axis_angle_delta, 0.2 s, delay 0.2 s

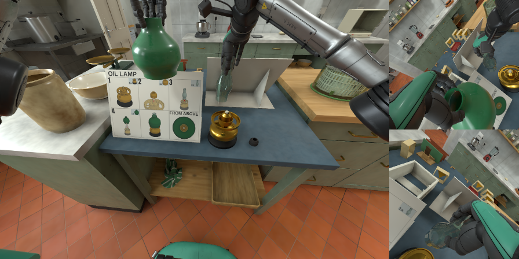R 654 -60 287, 2 0 -100, 100 4 2, 31, tips 16 25 124, 21 69 126, 3 72 126, -12 64 122, -27 66 109. L 570 159 432, 0 -1 -100, -89 45 0, 47, tips 15 -18 124, 21 -79 125, 5 -81 126, -13 -72 122, -27 -75 109. Base. Head 5 37. Camera 142 8 460, 72 7 -69, 9 -100 -1

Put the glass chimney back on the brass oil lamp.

right position: -7.8 -1.3 3.1; rotation: -0.01 0.09 1.00 6.5; gripper: 1.6; thumb: 0.2 2.7 -0.9; index: -0.1 -1.5 -0.4; middle: 0.1 -1.0 -0.3; ring: 0.0 0.0 0.0; little: 0.0 0.0 0.0
left position: -0.1 0.0 0.1; rotation: 0.57 -0.82 0.07 0.1; gripper: 3.2; thumb: 0.3 -4.0 -1.4; index: -0.1 2.5 -0.5; middle: 0.1 1.7 -0.5; ring: 0.1 0.3 -0.1; little: 0.0 0.0 0.0
base: 0.0 0.0 0.0
